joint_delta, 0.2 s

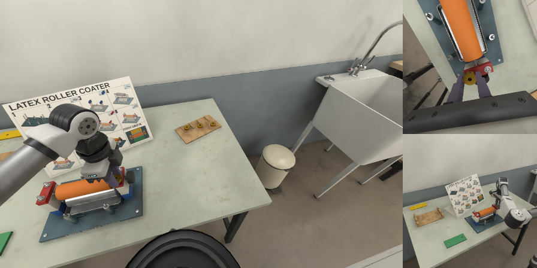R joints -92 96 76 130 77 97 59, 557 164 139, -1 1 -100, 99 -14 -1, 27. Torso joints 605. Base. Head -15 45. Camera 248 -22 579, 68 -19 -71, -26 -96 0

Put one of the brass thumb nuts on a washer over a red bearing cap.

R501501504499500499786489 T501 B500500500
